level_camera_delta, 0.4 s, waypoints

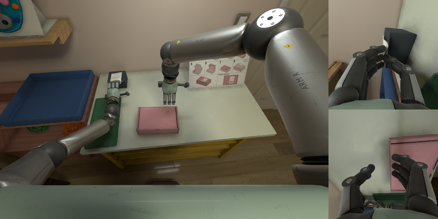R 27 576 482, 0 100 9, 2 9 -100, 40, tips 0 -29 145, 23 28 147, 0 28 147, -23 28 147. L -324 623 642, -13 7 99, 1 100 -7, 0, tips 0 8 144, 23 -3 145, 0 -6 146, -23 -3 146. Base. Head 0 55. Camera 709, 0 82 57, 100 0 0

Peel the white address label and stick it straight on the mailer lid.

R500499499501500500499t500500500i500500500m500500500r500500500 L500448499500500500501t500494497i500501499m500503499r500502498 B500500500 E499500
